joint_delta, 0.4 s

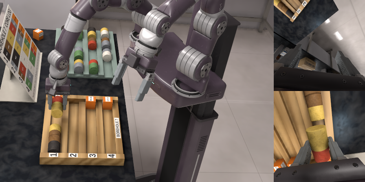R joints -14 47 20 86 -1 27 125, 477 -85 956, 0 -1 -100, 94 -34 0, 47. L joints 19 -15 12 118 0 42 0, 380 299 1293, 37 13 -92, -32 95 0, 94. Torso joints 847. Base. Camera 922 1259 2080, -42 -70 -58, -89 43 13

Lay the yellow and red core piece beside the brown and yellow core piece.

R496513499487504497500487 L501500500500502500498500 B500500500
